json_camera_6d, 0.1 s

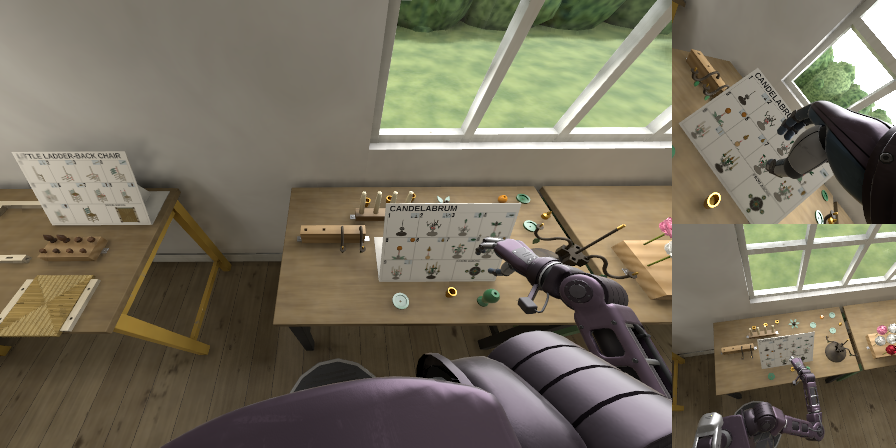R 367 89 585, -4 33 94, -32 -90 30, 36, tips 12 15 104, 20 63 105, 5 64 106, -8 33 56, -18 33 50. Base. Camera 839, 0 -57 -82
{"arm": {"position": [0.367, 0.089, 0.585], "rotation": [-0.948, 0.287, -0.137, -0.316, -0.899, 0.304], "gripper": 0.036, "thumb": [0.012, 0.015, 0.104], "index": [0.020, 0.063, 0.105], "middle": [0.005, 0.064, 0.106], "ring": [-0.008, 0.033, 0.056], "little": [-0.018, 0.033, 0.050]}, "base": [0.000, 0.000, 0.000]}

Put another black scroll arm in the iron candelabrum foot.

{"arm": {"position": [0.305, 0.049, 0.584], "rotation": [-0.976, 0.195, -0.091, -0.214, -0.927, 0.308], "gripper": 0.036, "thumb": [0.012, 0.015, 0.104], "index": [0.020, 0.063, 0.105], "middle": [0.005, 0.065, 0.105], "ring": [-0.008, 0.033, 0.055], "little": [-0.018, 0.033, 0.050]}, "base": [0.000, 0.000, 0.000]}
